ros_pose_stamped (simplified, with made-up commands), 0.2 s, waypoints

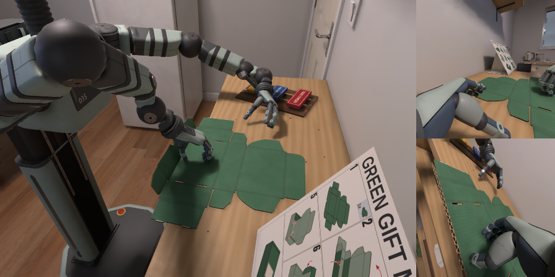R 429 -20 895, 0 0 -100, 92 39 0, 42, tips 12 11 104, 17 66 105, 3 66 105, -10 68 102. L 592 166 919, -39 -73 -56, -75 61 -27, 81, tips 12 11 103, 18 -87 105, 3 -89 105, -11 -90 102. Base. Camera 611 -583 1399, -19 78 -60, 98 22 -4
right_pose: {position: {x: 0.4285, y: -0.0197, z: 0.8946}, orientation: {x: -0.554, y: -0.832, z: -0.001, w: 0.000}}
right_gripper: {position: 0.0422}
right_thumb: {thumb_x: 0.0119, thumb_y: 0.0114, thumb_z: 0.1041}
right_index: {index_x: 0.0171, index_y: 0.0664, index_z: 0.1049}
right_middle: {middle_x: 0.0032, middle_y: 0.0661, middle_z: 0.1048}
right_ring: {ring_x: -0.0104, ring_y: 0.0683, ring_z: 0.1022}
left_pose: {position: {x: 0.5915, y: 0.1656, z: 0.9187}, orientation: {x: 0.323, y: -0.823, z: 0.301, w: 0.356}}
left_gripper: {position: 0.0806}
left_thumb: {thumb_x: 0.0125, thumb_y: 0.0105, thumb_z: 0.1032}
left_index: {index_x: 0.0177, index_y: -0.0874, index_z: 0.1048}
left_middle: {middle_x: 0.0034, middle_y: -0.0894, middle_z: 0.1054}
left_ring: {ring_x: -0.0105, ring_y: -0.0902, ring_z: 0.1023}
base: {forward: 0.0000, left: 0.0000, turn_left: 0.000}

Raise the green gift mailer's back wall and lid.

right_pose: {position: {x: 0.4257, y: -0.0157, z: 0.8892}, orientation: {x: -0.559, y: -0.828, z: -0.024, w: -0.040}}
right_gripper: {position: 0.0435}
right_thumb: {thumb_x: 0.0122, thumb_y: 0.0114, thumb_z: 0.1041}
right_index: {index_x: 0.0173, index_y: 0.0675, index_z: 0.1051}
right_middle: {middle_x: 0.0034, middle_y: 0.0672, middle_z: 0.1058}
right_ring: {ring_x: -0.0104, ring_y: 0.0681, ring_z: 0.1022}
left_pose: {position: {x: 0.5945, y: 0.1673, z: 0.9126}, orientation: {x: 0.319, y: -0.825, z: 0.300, w: 0.358}}
left_thumb: {thumb_x: 0.0125, thumb_y: 0.0110, thumb_z: 0.1036}
left_index: {index_x: 0.0177, index_y: -0.0892, index_z: 0.1047}
left_middle: {middle_x: 0.0034, middle_y: -0.0896, middle_z: 0.1054}
base: {forward: 0.0001, left: 0.0000, turn_left: 0.000}
